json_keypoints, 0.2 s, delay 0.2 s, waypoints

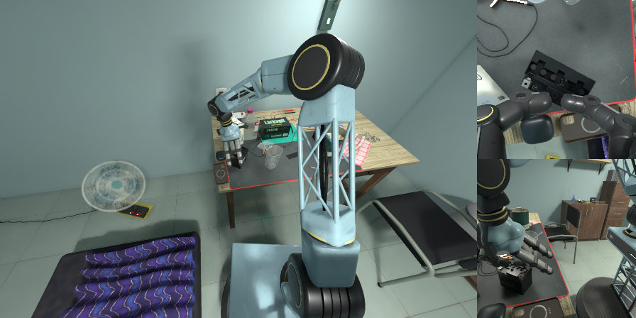R 666 237 862, -1 -27 -96, -100 0 2, 10, tips 0 -18 158, 30 125 157, 0 16 160, -30 125 157. Base. Head 2 48. Camera 19 206 1497, 67 2 -74, 3 -100 0
{"arm": {"points": [667.8, 269.6, 977.0, 681.3, 237.0, 861.3, 650.8, 236.9, 861.8], "thumb": [0.0, -18.1, 157.9], "index": [30.3, 124.6, 157.1], "middle": [0.0, 15.7, 160.3], "ring": [-30.3, 124.6, 156.9]}, "base": [0.0, 0.0, 0.000], "head": [0.034, 0.839]}

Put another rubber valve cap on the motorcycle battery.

{"arm": {"points": [669.0, 242.0, 978.7, 681.6, 234.1, 858.7, 650.9, 234.2, 859.4], "thumb": [0.0, -18.8, 157.9], "index": [30.3, 123.9, 157.7], "middle": [0.0, 15.8, 160.2], "ring": [-30.3, 124.3, 157.3]}, "base": [-0.1, 0.0, 0.000], "head": [0.035, 0.839]}
